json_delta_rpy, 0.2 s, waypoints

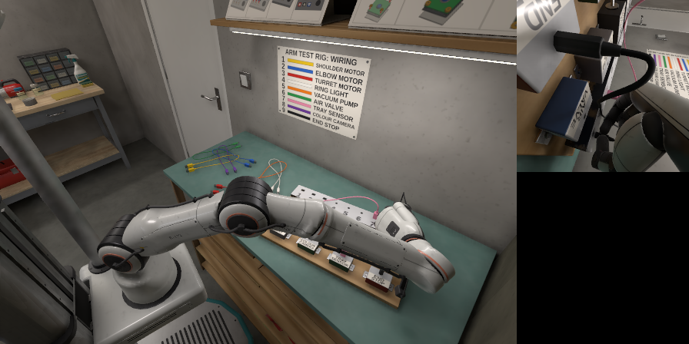R 812 -302 65, 87 4 -49, -2 100 3, 0, tips 24 54 154, 26 79 158, 9 64 89, -15 61 80, -31 59 73. Base. Camera 157 -546 731, 38 70 -60, 85 -52 -7

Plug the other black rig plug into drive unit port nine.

{"arm": {"position": {"x": 0.6, "y": -0.4, "z": -5.4}, "rotation": {"roll": -0.3, "pitch": 0.7, "yaw": 0.4}, "thumb": {"thumb_x": 3.8, "thumb_y": 17.8, "thumb_z": -9.4}, "index": {"index_x": 4.0, "index_y": -18.7, "index_z": -11.1}, "middle": {"middle_x": 0.0, "middle_y": 0.0, "middle_z": -0.1}, "ring": {"ring_x": -0.3, "ring_y": 0.3, "ring_z": -0.6}, "little": {"little_x": 0.2, "little_y": 1.0, "little_z": -1.0}}, "base": {"forward": 0.1, "left": -0.3, "turn_left": 0.0}}
